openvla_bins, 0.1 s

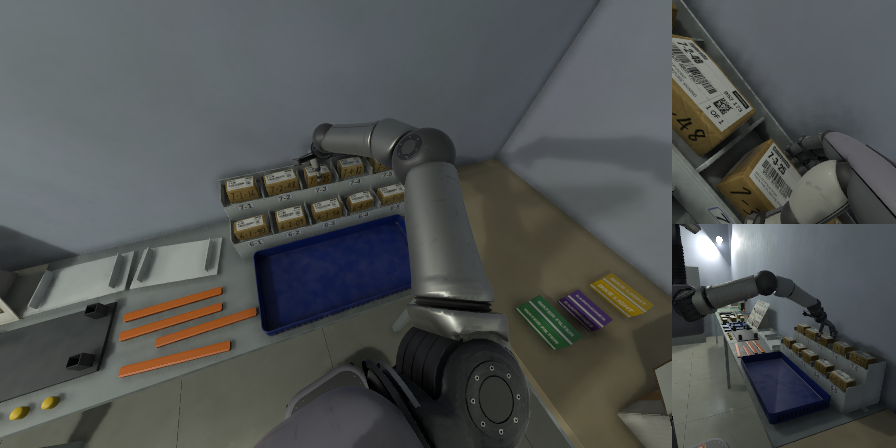R -68 -174 753, 1 62 79, -34 -74 58, 62, tips 13 2 104, 18 76 105, 3 76 105, -11 77 103. Base. Head -29 52. Camera 686, 0 -61 -79

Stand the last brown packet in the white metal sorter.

129 126 118 128 128 128 218 128 126 128 128 130 128 128 130 128 128 131 128 128 128 128 128 128
